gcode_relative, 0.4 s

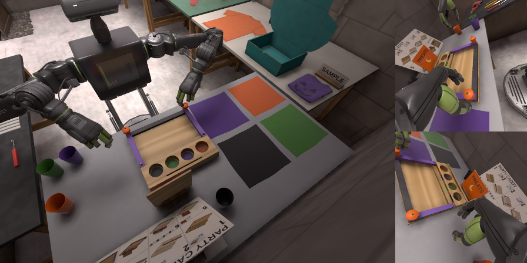R 420 -185 169, -1 0 -100, 81 58 0, 39, tips 15 20 124, 23 74 125, 6 74 125, -10 40 65, -22 39 59. L 352 205 109, -5 -9 -100, -42 90 -6, 56, tips 15 -11 125, 24 -82 125, 6 -82 125, -10 -41 65, -21 -39 60. Base. Camera 882 -80 725, -46 31 -83, 54 84 1

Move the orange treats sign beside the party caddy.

T1 G91 G1 X65.4 Y25.7 Z20.8 A0.1 B-0.4 C-13.2 S40.8
T1 M100 (thumb) 0.1 -0.4 -0.4
T1 M100 (index) 0.0 0.3 0.0
T1 M100 (middle) 0.0 0.1 -0.4
T1 M100 (little) 0.8 -0.3 0.4
T2 G91 G1 X14.3 Y51.2 Z22.1 A0.0 B0.0 C0.0 S56.1
